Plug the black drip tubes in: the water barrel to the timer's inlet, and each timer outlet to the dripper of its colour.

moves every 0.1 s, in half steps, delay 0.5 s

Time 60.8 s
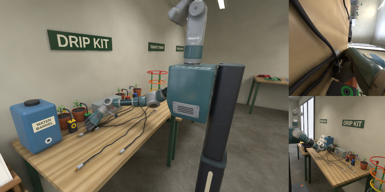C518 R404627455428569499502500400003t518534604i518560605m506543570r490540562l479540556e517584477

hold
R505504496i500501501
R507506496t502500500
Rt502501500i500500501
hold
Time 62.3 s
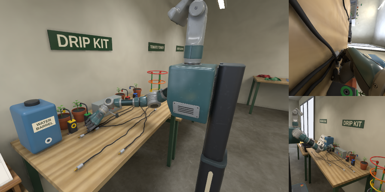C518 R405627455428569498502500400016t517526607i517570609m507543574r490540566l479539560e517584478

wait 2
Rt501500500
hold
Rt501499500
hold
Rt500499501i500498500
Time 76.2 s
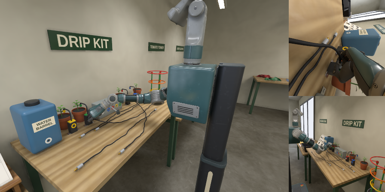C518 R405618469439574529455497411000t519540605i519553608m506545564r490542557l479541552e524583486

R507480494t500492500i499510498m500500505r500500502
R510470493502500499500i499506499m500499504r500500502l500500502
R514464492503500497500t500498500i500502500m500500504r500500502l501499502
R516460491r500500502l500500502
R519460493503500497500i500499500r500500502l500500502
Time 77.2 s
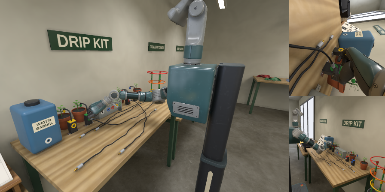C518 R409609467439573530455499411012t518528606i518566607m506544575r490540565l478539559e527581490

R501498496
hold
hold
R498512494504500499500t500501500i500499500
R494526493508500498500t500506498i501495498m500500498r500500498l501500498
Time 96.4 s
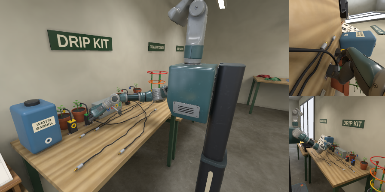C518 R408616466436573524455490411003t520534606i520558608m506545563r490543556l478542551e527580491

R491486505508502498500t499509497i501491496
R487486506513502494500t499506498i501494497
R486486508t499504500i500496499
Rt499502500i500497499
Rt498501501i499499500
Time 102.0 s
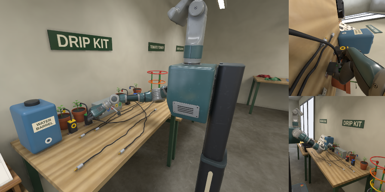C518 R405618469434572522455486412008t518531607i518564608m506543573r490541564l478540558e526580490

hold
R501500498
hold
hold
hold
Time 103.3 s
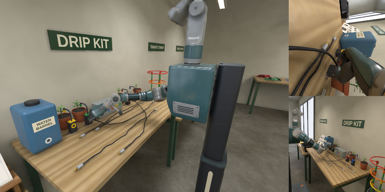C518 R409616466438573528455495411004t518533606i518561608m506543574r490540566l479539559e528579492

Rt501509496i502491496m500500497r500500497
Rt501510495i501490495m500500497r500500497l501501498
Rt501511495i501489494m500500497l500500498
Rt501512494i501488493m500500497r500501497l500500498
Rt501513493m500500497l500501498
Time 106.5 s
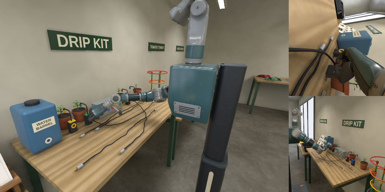C518 R408616466435573522455486412000t520538604i519555606m507544569r490541562l478540556e528580492

hold
R501500496t500497501
Rt500498500
Rt500499499
Ri500501500m500500501r500500501l501500501
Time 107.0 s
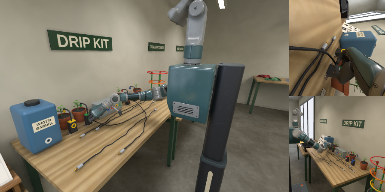C518 R408617466438573527455495411000t519536604i519558606m507544568r490541561l478540555e527578493

Rt499500501i500502501m500500502r500500502l501500502
Rt499499502r500499503
Rt499501502i500499501m500500505r500499504l500499504
R498500499t499504501i500496501
R496502499r500500502
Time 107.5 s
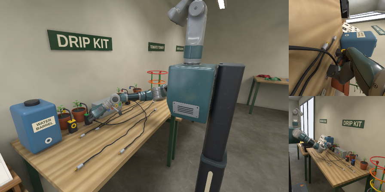C518 R408617466438573528455495411003t519533604i519560606m507544569r490541561l478540555e527578493

Rt499500500i500499500
Rt499504498i501495497m500500498r500500499l501500498
Rt500509495i502491494m500500497r500500497
Rt500513494i502488493m500500497l501500497
Rm500500497r500500497
Rm500500497r500500497l501500497
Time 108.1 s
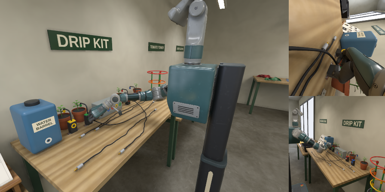C518 R408617466438573527455495411000t519536606i518558608m507544574r490540566l478539560e527578492

Rm500500497
Rm500500497r500500497l500501498
Ri502488493m500500497l500500498
Rt499512493m500500497r500501497l500500498
hold
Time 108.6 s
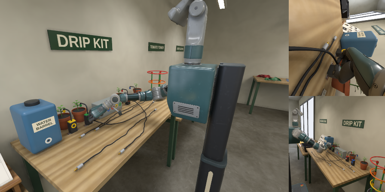C518 R408617466438573528455495411000t520538605i519557607m507544570r490540562l479539556e527578492

R496496499i498489494m500500497l500501498
R493496498i497490494m500501498r500501499
R493494498t499512494l500501499
R492494502r499501499l500501499
Rr499501499
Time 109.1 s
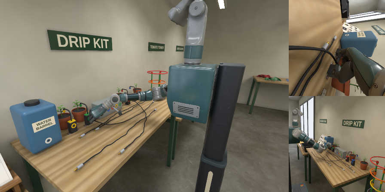C518 R408617466438573528454495411000t521538605i524555607m507544565r490540558l479539553e527578492

Rt500511495l500501500
hold
R491492505497500503500r500501499
R490490507495502504500t500510495
hold
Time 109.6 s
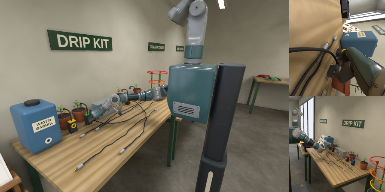C518 R408618466438573527455495411000t519539605i519556607m507545563r490542557l478541551e526578492

R491492507499500502500t500511495
hold
Rt500512494
R491492505
R490490507506502500500
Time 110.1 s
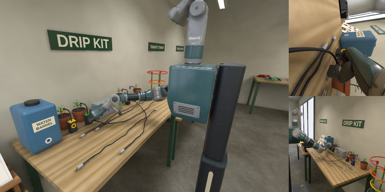C518 R408617466437574526454492411000t519539604i519556607m507545563r490543556l478542551e526578492

R488490508510502497500
R486490510510500497500
hold
R488490510
hold
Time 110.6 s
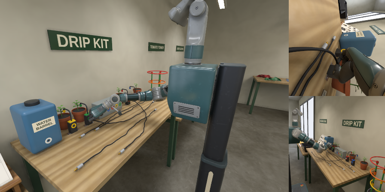C518 R408617466437574526455493411000t520539604i519556607m507545563r490543556l478542551e526578492

R488490510499502502500
R486490510493502506500
R485488513488502510500
R483488513
R483488513497502505500
hold
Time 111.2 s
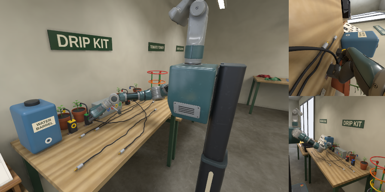C518 R408617466439574528455497411000t520539604i519556606m507545563r490543556l478542551e525577492

R485488513
hold
hold
R481488514508502498500
R480488516513502496500
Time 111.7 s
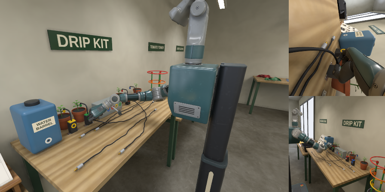C518 R407617466437574524455490411000t520539604i519556606m507545563r490543556l478542551e526578492

hold
R483488513504502501500
hold
hold
R483486515495502505500
R482484516488502508500
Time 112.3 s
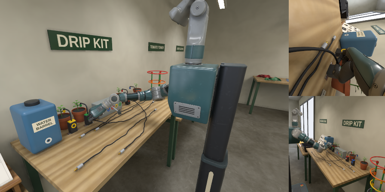C518 R407617467438574528455496411000t520539604i519556606m507545563r490543556l478542551e524577492

R480484518490502507500
hold
hold
R493490506
R504494499t499506498i501493497m500499502r500499502l500499501
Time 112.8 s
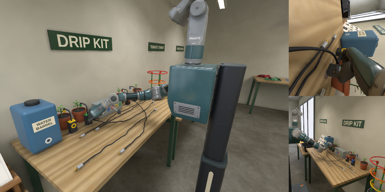C518 R407617467438574526455494411000t520539604i519556606m507545563r490543556l478542551e525577492

R507488496502502501500t498497501i499502500m500499506r500498506l501499503
R509476493506502498500t498490502i498508501m499499510r500499506l501497506
R513458494510500497500t498489503i498509501m499500509r500499507l501498507
R517450495511500495500t499490502i499507501
R516456498509500495500t500497500i500503500m500500502r500499503
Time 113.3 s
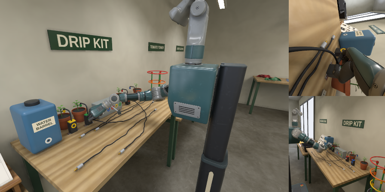C518 R407617467436573524455490411000t520539604i519556606m507545563r490543556l478542551e526578492

R512468497507500496500
R506480498505500496500r500500501
Ri500499500
R501496496
hold
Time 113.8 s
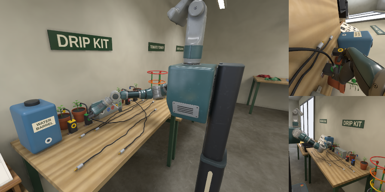C518 R410609467438573529454497411013t517527607i517566608m506544574r490541565l479539559e527574496

hold
R501498498
R503498497500498500500t499497500i499503500
R512496492500492500500t499493501i499507500
R525494487500482500500t499494500
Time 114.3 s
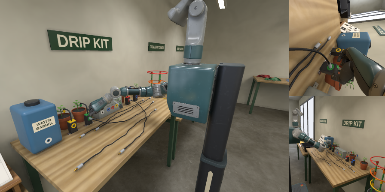C518 R411606467439573531454500411011t518528606i518566608m506544574r490540566l479539559e527573496

R536492488501474502500
R544492494501468502500
R544494502501464502500
R545498512500464500500
R542502524498464501500
R540504532498464501500e522496512
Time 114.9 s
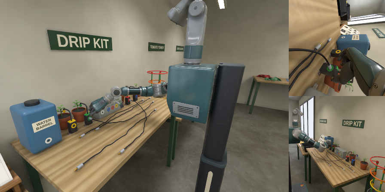C518 R414605465437573526462500408021t517522606i517572608m506544574r490540566l479539559e530572499

R538506539499464502500
R537504542501464502500
R539506543501464502500
R537506544501464502500
R539508543500464500500
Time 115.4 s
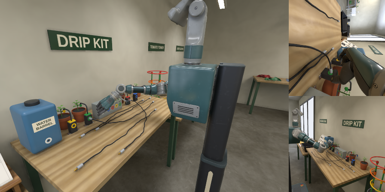C518 R425604468431572505492499400021t517522606i517572608m506544574r490540566l479539559e538571503

R537506542500466500500
R531504535501470502500
R524502527501476502500
R517502518500484500500
R511502511500490500500
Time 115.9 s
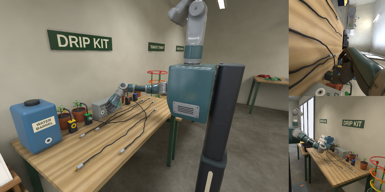C518 R434606479431570483523500403021t517522606i517572608m506544574r490540566l479539559e539570504

R505500505502494499500
hold
hold
hold
B500503500
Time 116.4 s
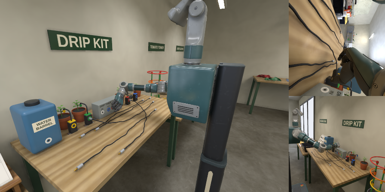C518 R441607486435569468544500410021t517522606i517572608m506544574r490540566l479539559e537569504

B500514500
B500530500
B500546500
B500557501
R500498494 B500561501
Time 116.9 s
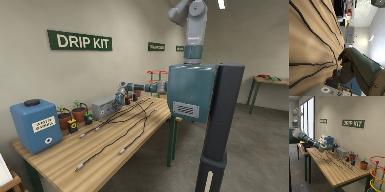C518 R441607487436570467545500411021t517522606i517572608m506544574r490540566l479539559e536569504

B500558500
B500550499
B500538499
B500523500
hold
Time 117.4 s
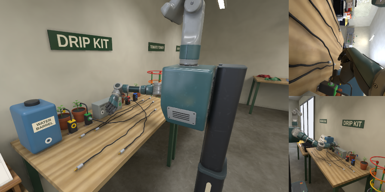C518 R429607466436570468546500411021t517522606i517572608m506544574r490540566l479539559e524569485

hold
hold
hold
R498498492500500500500
hold
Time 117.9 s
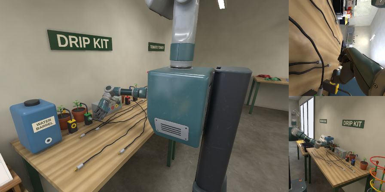C518 R420607451436570468545501411021t517522606i517572608m506544574r490540566l479539559e516569470

hold
hold
hold
hold
R492516479
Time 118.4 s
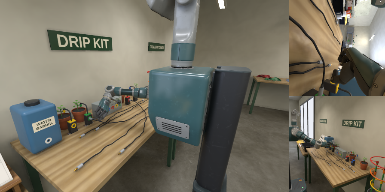C518 R421607452436570467545500411021t517522606i517572608m506544574r490540566l479539559e516569470

R480536460500502500500
R472554444500504500500
R471558442
R480556452
R489550470
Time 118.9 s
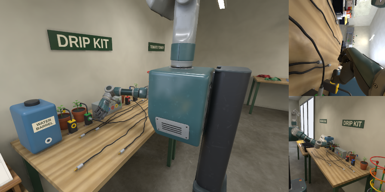C518 R421608452436569467545500411021t517522606i517572608m506544574r490540566l479539559e516569470

R496540487
R500530494
R501522498
R501516498
R501510498
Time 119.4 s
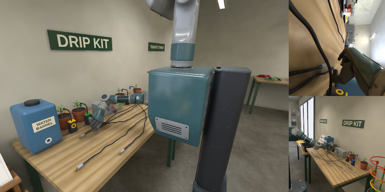C518 R414622440435570468544500410021t517522606i517572608m506544574r490540566l479539559e511576463

R501506498500502500500
hold
hold
R502504506t502500501
R502502514
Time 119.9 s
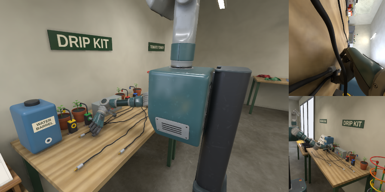C518 R414627440435569469543500410021t516522606i517572608m506544574r490540566l479539559e510578461

R507502525i500499500
R511502532t503498501e498488509
R515502533
R517502533i500499500
R518502526
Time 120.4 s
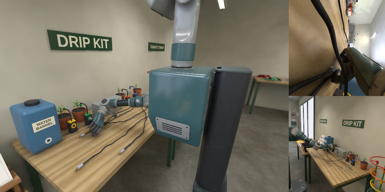C518 R414627441435569469543500410020t515523606i516573608m506544574r490540566l479539559e510578461

R517502522t504498500
R513502515
Rt504497500
R505504505
hold
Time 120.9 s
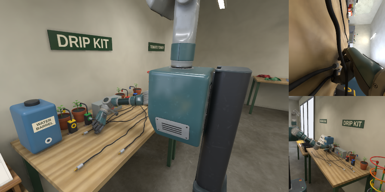C518 R417627448435569469543500410020t515522607i517572608m506544574r490540566l479539559e511576463

Rt504498501
Ri500501500
Rt503501500i501497500
R505502505t502504500i501495500
Rt501504500
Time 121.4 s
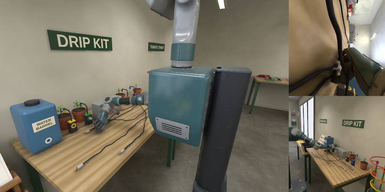C518 R418627450435569469543500410021t516521606i517572608m506544574r490540566l479539559e511576463

Rt501504500i500495500
Ri501495500
R504502501t502503500i501495500
Rt502503500i500495500
Rt502503500i500495500
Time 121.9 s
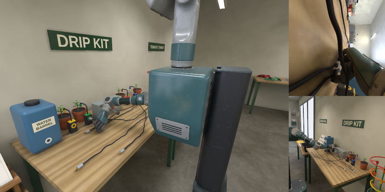C518 R418627451435569469543500410017t516524606i517568608m506544574r490540566l479539559e512576464

Rt502503500i501495500
Rt502501500i500499500
Rt502508497i501492496m500500499r500500499l500500499
Rt503516492i503484491m500500497r500500497l500500498
Rt504521488i505480487l501500497
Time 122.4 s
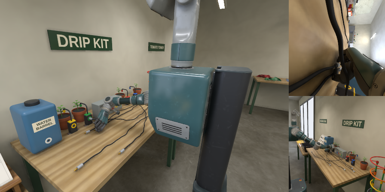C518 R418627451435569469543500410010t516528607i518563608m506543574r490540566l479539559e512576464

Rt504519490i504482489m500500497r500500497
Rm500500497r500500497l501501497
Rt504518491i504482489m500500497
Ri504481488m500500497r500500497l500500498
Rt503519490m500500497l500500498
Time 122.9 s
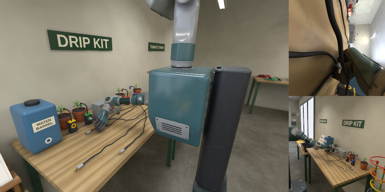C518 R418627451435569469543500410002t516533604i519558606m506543572r490540563l479539557e512576464

Ri504480488m500500497r500501497l500501498
hold
Rt504519489m500501497r500501498l500501498
hold
hold
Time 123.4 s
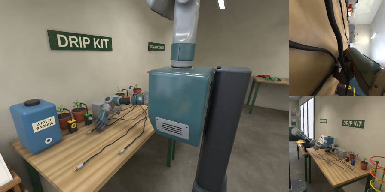C518 R418627451435569469543500410001t516535605i519558607m506544567r490540559l479539554e512575464

R497492476500498500500i504480487m500501499r499501499l500501499
R492480450500496500500
R484466421501502502500t504518490i504481488r500501499
R482460405499512504500t503516491i503482489r500501499e520510505
R478462400499518504500t503512494i503486492m500500499
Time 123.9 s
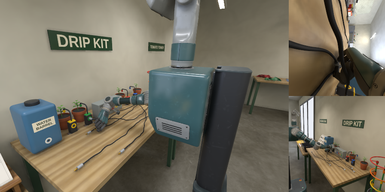C518 R418627451435569469543500410001t516535605i519558608m506545563r490541557l478541551e512575464

R474466408497522505500t502511495i502487493r500501499
R467470420498528501500t502513493i503485491r500501500
R465476435499534498500t501511494i502487492
R462476446499538498500t502514493i502485491m500500501
R461478449499538498500t503515492i501483489e482492497
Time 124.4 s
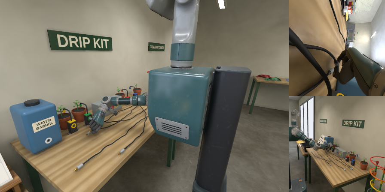C518 R414620433432568473538501407002t517535606i519558608m506545562r490543556l478542550e515578464

R459476449501538496500t504517491i499482488
R457476450501538496500t504519489i504480486
R456478448499538496500t504520488i505479486
R457478450499538496500
R455478450499538496500
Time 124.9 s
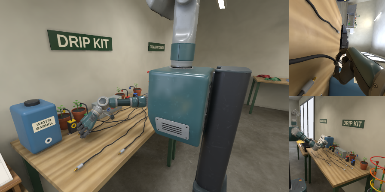C518 R405614417428569493509499400002t516535605i519558609m506545562r490544556l478542550e514579462

R454480455499538496500
R450486462501538496500
R447488473501538498500
R456494483501530498500
R469500492499522498500
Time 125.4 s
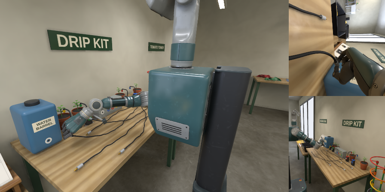C518 R393608406432572516477499403002t517534606i518558608m506545563r490544556l478542550e503576457

R481502497500514500500t503519489i504481487
R487500499500508500500t502515492i503485490m500500499r500500499
R494500500t502510495i503489493
R498500499500502500500t502509496i502489494
hold
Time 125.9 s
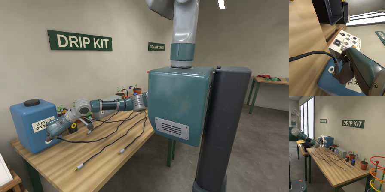C518 R382606400442574533451500413002t517534606i518558608m506545563r490544556l478542550e492578444

Ri498489493m500500501
R501498498
hold
hold
hold
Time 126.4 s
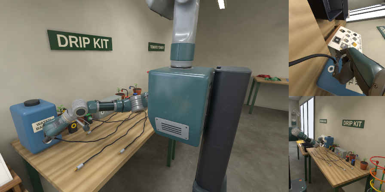C518 R380607401443574535447500415002t517534606i522558609m506545562r490543555l478542550e491578442

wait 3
R496514501499500498500
R491528505498500494500
R487540506496502493500
R485540506496502493500
R491534507496500495500
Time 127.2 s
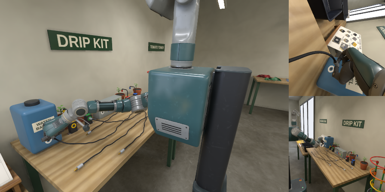C518 R380607401443574535447500415003t518534606i518558609m506545563r490543555l478542550e491578442

R495520504
R498508501499500498500
hold
hold
R501500498
